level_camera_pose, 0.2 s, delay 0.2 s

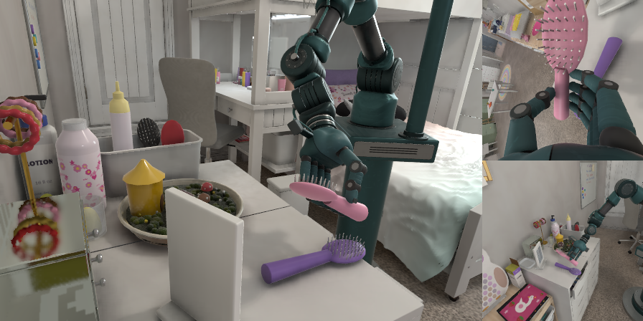R 185 259 523, 9 58 -81, -68 63 38, 20, tips 0 -21 144, 35 19 147, 12 17 146, -12 18 147, -35 18 147. Camera 384, 1 35 94, 100 -3 0
R546565381509558419432563538020t500500500i500500500m500500500r500500500l500500500

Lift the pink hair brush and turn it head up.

R542562390491540409424557533006t500519493i500493498m500493498r500492498l500490497
